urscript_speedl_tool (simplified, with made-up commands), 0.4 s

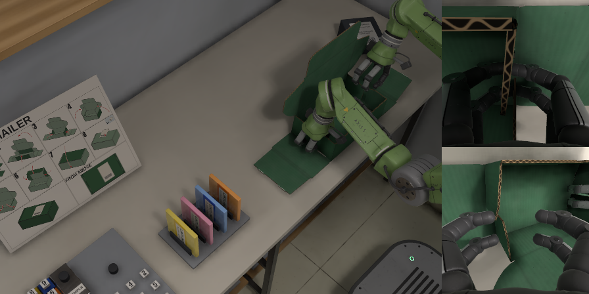R 445 1150 1102, -33 89 -31, -65 -45 -61, 48, tips 18 -32 131, 18 32 131, -18 32 131, -18 -32 131. L 271 1229 939, -9 99 11, -74 1 -67, 0, tips 17 -2 133, 18 -15 134, -18 -6 134, -18 7 135. Base. Camera 1237, 0 80 60, 100 0 0

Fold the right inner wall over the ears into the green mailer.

right: speedl(in_tool([0.001, -0.018, 0.074, 0.58, 0.00, -0.01]), a=5)
right: rq_move(158)
right: set_thumb([0.000, 0.000, 0.000])
right: set_index([0.000, 0.000, 0.000])
right: set_middle([0.000, 0.000, 0.000])
right: set_ring([0.000, 0.000, 0.000])
left: speedl(in_tool([0.000, 0.000, 0.000, 0.00, 0.00, 0.00]), a=5)
left: rq_move(255)
left: set_thumb([0.000, 0.000, 0.000])
left: set_index([0.000, 0.000, 0.000])
left: set_middle([0.000, 0.000, 0.000])
left: set_ring([0.000, 0.000, 0.000])
set_base([0.000, 0.000, 0.000])
